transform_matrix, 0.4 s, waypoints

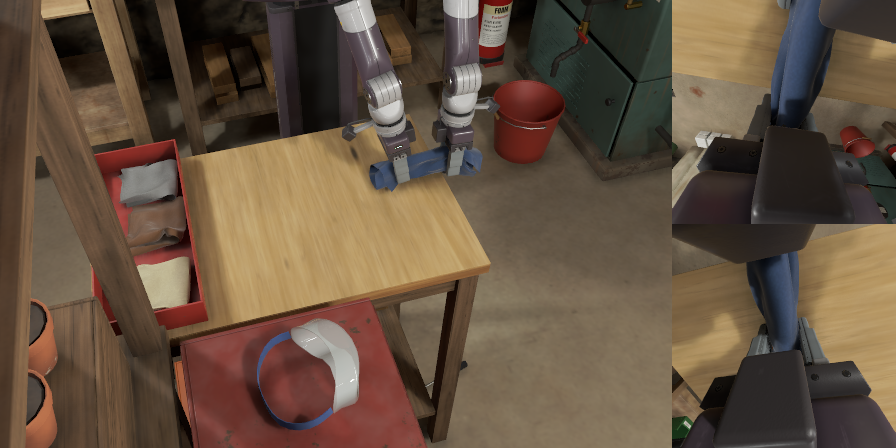R 502 53 819, 4 18 -98, 100 0 4, 40. L 511 168 816, 4 -4 -100, -100 0 -4, 34. Base. Camera 1570 -323 1874, -66 14 -74, 24 97 -3
right matrix: -0.009 0.999 0.044 0.502 0.983 0.000 0.182 0.053 0.181 0.045 -0.982 0.819; gripper: 0.040
left matrix: -0.006 -0.999 0.038 0.511 -0.999 0.004 -0.037 0.168 0.037 -0.038 -0.999 0.816; gripper: 0.034
base: 0.000 0.000 0.000

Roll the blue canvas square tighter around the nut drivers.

right matrix: -0.008 0.999 0.043 0.501 0.979 -0.001 0.204 0.027 0.204 0.043 -0.978 0.819; gripper: 0.038
left matrix: -0.002 -0.999 0.034 0.511 -0.999 0.001 -0.034 0.142 0.034 -0.034 -0.999 0.818; gripper: 0.031
